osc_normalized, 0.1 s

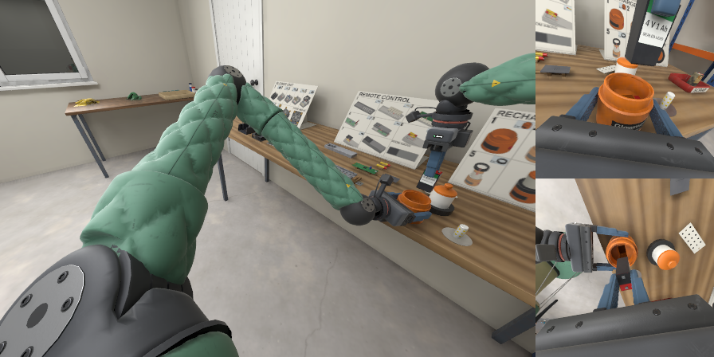R 756 31 164, -2 -12 -99, 98 -18 0, 21. L 750 37 42, 84 -52 -17, -53 -85 0, 83. Base. Camera 128 63 426, 62 57 -54, 67 -74 0

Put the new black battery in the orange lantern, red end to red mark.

[-0.001, 0.005, -0.026, 0.000, 0.000, 0.000, 1.00, 0.001, -0.003, -0.001, 0.000, 0.000, 0.000, -0.33, 0.000, 0.000, 0.000]
